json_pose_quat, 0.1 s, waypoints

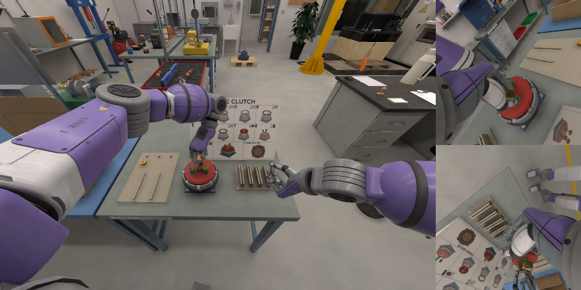R 411 -91 1020, 75 57 -33, -36 -6 -93, 14, tips 14 23 124, 24 50 125, 7 52 125, -10 43 56. L 443 183 982, -1 -1 -100, 97 -26 -1, 17, tips 19 -30 124, 25 -63 125, 6 -61 124, -10 -43 55. Base. Head 14 45. Camera 83 19 1437, 69 17 -70, 24 -97 0
{"right": {"position": [0.411, -0.091, 1.020], "rotation": [0.541, -0.695, 0.423, -0.211], "gripper": 0.014, "thumb": [0.014, 0.023, 0.124], "index": [0.024, 0.050, 0.125], "middle": [0.007, 0.052, 0.125], "ring": [-0.010, 0.043, 0.056]}, "left": {"position": [0.443, 0.183, 0.982], "rotation": [0.003, 0.794, 0.608, -0.008], "gripper": 0.017, "thumb": [0.019, -0.030, 0.124], "index": [0.025, -0.063, 0.125], "middle": [0.006, -0.061, 0.124], "ring": [-0.010, -0.043, 0.055]}, "base": [0.000, 0.000, 0.000], "head": [0.240, 0.779]}

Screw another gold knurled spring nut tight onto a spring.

{"right": {"position": [0.410, -0.091, 1.021], "rotation": [0.540, -0.699, 0.418, -0.213], "thumb": [0.013, 0.023, 0.124], "index": [0.024, 0.050, 0.126], "ring": [-0.010, 0.042, 0.057]}, "left": {"position": [0.443, 0.185, 0.982], "rotation": [-0.003, 0.808, 0.589, 0.001], "gripper": 0.002, "thumb": [0.016, -0.060, 0.111], "index": [0.021, -0.047, 0.119], "middle": [0.006, -0.051, 0.119], "ring": [-0.010, -0.043, 0.056]}, "head": [0.241, 0.769]}
